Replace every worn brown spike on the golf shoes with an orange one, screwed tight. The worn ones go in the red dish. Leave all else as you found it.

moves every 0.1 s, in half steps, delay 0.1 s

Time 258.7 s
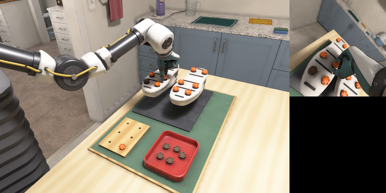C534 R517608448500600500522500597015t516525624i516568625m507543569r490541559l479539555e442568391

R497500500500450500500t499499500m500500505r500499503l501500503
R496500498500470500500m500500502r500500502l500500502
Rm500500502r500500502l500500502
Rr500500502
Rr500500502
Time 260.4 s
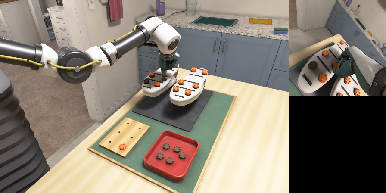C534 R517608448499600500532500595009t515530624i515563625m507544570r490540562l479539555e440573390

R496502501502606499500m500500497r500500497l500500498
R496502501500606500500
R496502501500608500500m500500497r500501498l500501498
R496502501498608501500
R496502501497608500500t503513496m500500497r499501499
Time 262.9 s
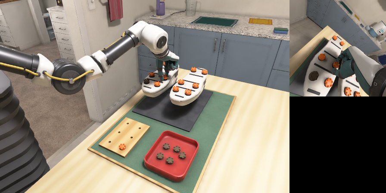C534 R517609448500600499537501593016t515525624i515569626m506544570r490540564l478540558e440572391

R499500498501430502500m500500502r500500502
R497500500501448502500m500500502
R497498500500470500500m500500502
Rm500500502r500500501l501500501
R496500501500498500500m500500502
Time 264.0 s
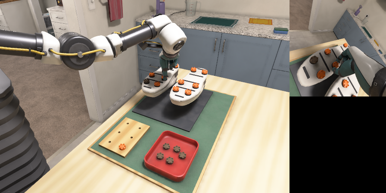C534 R517608448500600500500500600011t515528625i515564626m506543574r490540566l479539560e447557393

R497502500500518500500t501510497i502490497m500500498r500500498l500500498
R497502500500538500500t501516495i502485495m500500497r500500497
R497502500500558500500t501517495i502485495m500500497l501500497
R497500500499578498500m500500497r500500497
R497500500499596498500t502515496m500500497r500500497l501500498
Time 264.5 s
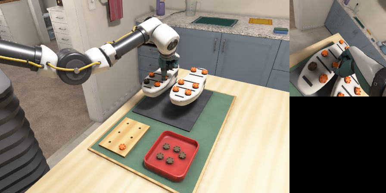C534 R517608448500600500536500593009t515529624i515563626m506544571r490540563l479540557e440572390

R496500501500604500500m500500497r500500497l500500498
R496502501500606500500
R497502500500608500500m500500497r500500497l500500498
R496502501499608498500
R496502501499608498500m500500497r500501497l500501498
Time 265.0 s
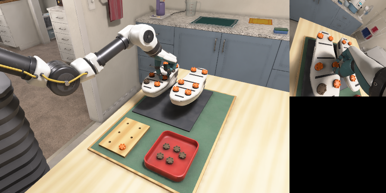C534 R517609448500600501596500528009t515530625i515563626m506544567r490540559l479540554e428579399

R497500503497606500500
R497500503498594501500m500500497l500501498
R497500503497578500500
R496500501499546498500m500501498r500501499l500501499
hold
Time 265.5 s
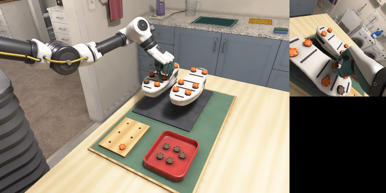C534 R517609448501600500591499458009t514530625i515563626m507544563r490541557l478541552e429566410

R497500500
Rr499501499
hold
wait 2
R497500503
hold
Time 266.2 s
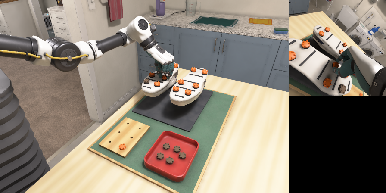C534 R517609448500600500590499456009t514530625i515563626m507545563r490542556l478542551e429566411

hold
Rt502510497i502489497r500501500
R497500503500496500500t500503499i500497499r500501500
R497500503500470500500t500499500i500501500r500499500
R498500501501440502500t500496500i500503500r500499500
R496502498500416500500t501494500i500505500m500500501
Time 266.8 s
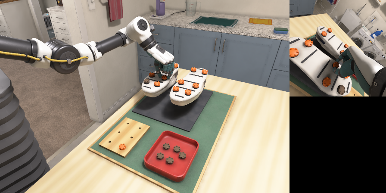C534 R517609448500600500597500475012t514528624i515566626m507545563r490542556l478542551e428571408

R497500497500402500500i500505499m500500502r500498503l500498504
R496502498500394500500t501498500i500503499m500498507r500499506l500499503
R499500498500392500500m500498508r500499505l501497504
R497502500500392500500t500501500i500499500m500499507l501499504
R500500500500394500500m500501505r500500502l501499504
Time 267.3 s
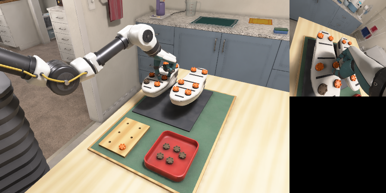C534 R517609448500600499580501560017t515524624i515570625m507543571r490540562l479539556e431579394

R498498501500392500500m500500502r500500502
R497500500501396502500m500501502r500500502
R497500500501412502500r500500502l500500501
R499500498501432502500r500500502
R497500500501448502500
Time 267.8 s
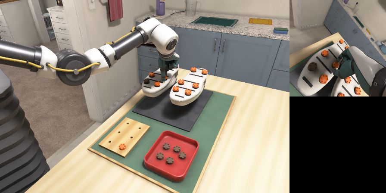C534 R517609448500600500512500599017t515525624i515569625m507544574r490540565l479539559e444564392

R496498498501470502500
hold
hold
hold
Rt500505500i500495500
hold
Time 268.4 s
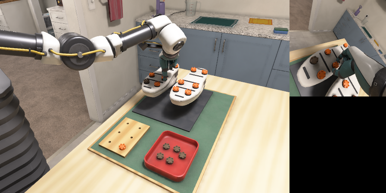C534 R517609448499600500499500600017t515525624i515569625m507544574r490540566l478539559e447557393

R497500500499502498500t500505500i500495500
Rt500499500i500495500
Rt500502499i500498499
R498502501500504500500t500508498i501493498m500500499r500500499l500500499
R500502500500522500500t501514496i502489496m500500497r500500497l501500497
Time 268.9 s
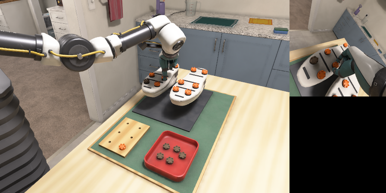C534 R517609448500600500500500600012t515527624i515564625m507544574r490540566l478539559e447558393

R497500500500544500500t501515496i502487496
R497500500500564500500m500500497r500500497l501501497
R497500500500584500500t502512497i502490497m500500497r500500497l501501497
R497500500499600498500m500500497
R496500501500606497500t502513497i501489497m500500497r500500497l500500498
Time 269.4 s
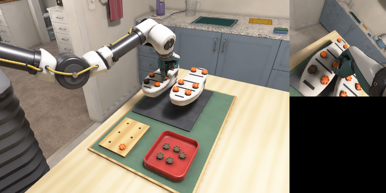C534 R517609448499600500549501587009t514529624i516563625m507544569r490540561l479540555e436576391

R496502501500606500500t503514496i501487496m500500497r500501497l500500498
R497502503500606500500m500500497
R498502501500606500500m500500497r500501498l500501498
R498500501499606498500m500500497r500501498
R498500501497604500500
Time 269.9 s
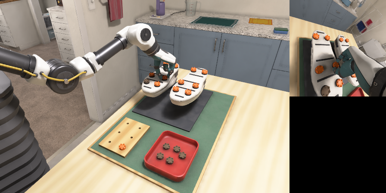C534 R517609448500600501599500514009t514530624i515563625m507544565r490541557l479540552e427577402

R497500503497594500500
R496500501497568500500m500501499r499502499l500501499
R497500500499536498500
R497500500500512500500
hold
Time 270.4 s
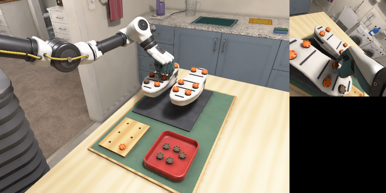C534 R517609448501600500590499456010t514530624i515563625m507545563r490543556l478542551e429566410

hold
Rt503511497i501490497
R498500501498494501500t501504499i500496499
R498500501498470501500t500499500i500501500
R497500500500440500500t500497500i500503500
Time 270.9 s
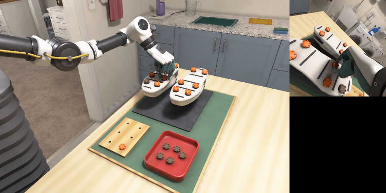C534 R517609448500600499593500463011t514528624i515565625m507545563r490543556l478542551e429567410

R497502500500416500500t500497500i500503500
R496502498500402500500
R497500500500394500500m500499503r500498502l500499502
R497500500500392500500t501499500i500501500m500499506r500499504l500499503
R499500498500392500500i500501500m499500507r501497505l501498506
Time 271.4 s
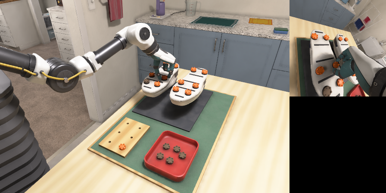C534 R517609448500600499590500544015t514526624i515568625m507544565r490541558l478541552e429579397

R497502500501392502500m499500506r500499506l500500504
R497500500501392502500m499501504r500500504l500500502
R497500500501396502500m500500502r500500504l500500502
R497498500503412500500m500500502r500500502
R498500501501432502500m500500502r500500502
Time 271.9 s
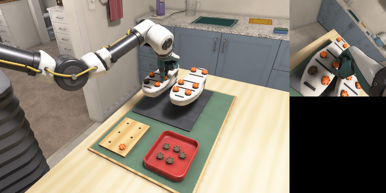C534 R517609448501600500523500597016t515525624i515569625m506544572r490540565l478540557e442568391

R497500500500448500500m500500502l501500501
R497498500500470500500r500500501l501500501
R496500498m500500501
Rl500499501
hold
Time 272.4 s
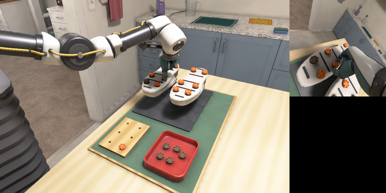C534 R517609448500600500499500600016t515525624i515569625m506544574r490540566l479540559e447558393

Rt500501500i500498500m500500501
Rt500504500i500496500
Ri500496500
Rt500504500i500495500
R497500500500502500500t500503500i500495500
Rt501500500i500499500
